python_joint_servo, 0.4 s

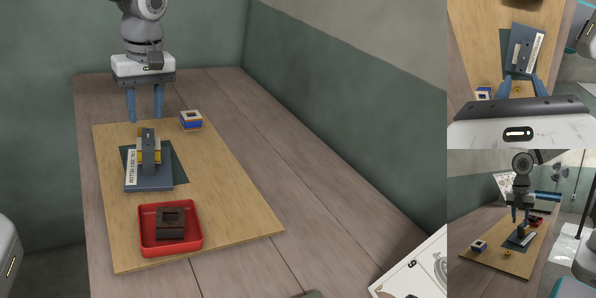R joints -39 12 107 0 62 -70, 417 294 967, 0 0 -100, -94 -34 0, 43. Torso joints 378. Camera 438 -328 1305, 20 81 -56, 98 -17 10
arm.servo_j([-0.687, 0.204, 1.859, 0.002, 1.078, -1.226])
arm.gripper.move(0.043)
torso.move(0.378)

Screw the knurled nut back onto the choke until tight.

arm.servo_j([-0.777, 0.290, 1.774, -0.001, 1.079, -1.445])
